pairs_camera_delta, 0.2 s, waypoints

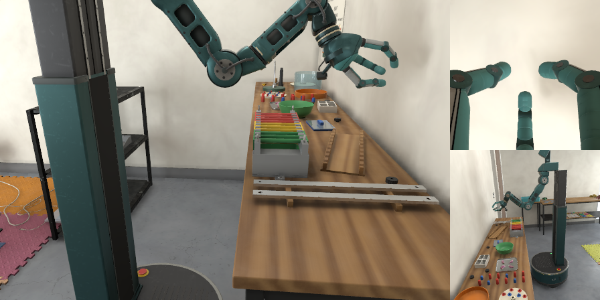R 395 -195 845, 90 42 11, 40 -90 16, 39, tips 0 -28 153, 24 14 153, -24 14 153. Base. Camera 355, -1 -94 -33

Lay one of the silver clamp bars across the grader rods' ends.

position x=-6 y=+41 z=-8 rotation rx=-8.9 ry=-10.4 rz=+5.6 grip=-1 thumb thumb_x=+0 thumb_y=+0 thumb_z=+0 index index_x=+0 index_y=+0 index_z=+0 middle middle_x=+0 middle_y=+0 middle_z=+0 | base forward=+0 left=+0 turn_left=+0.0
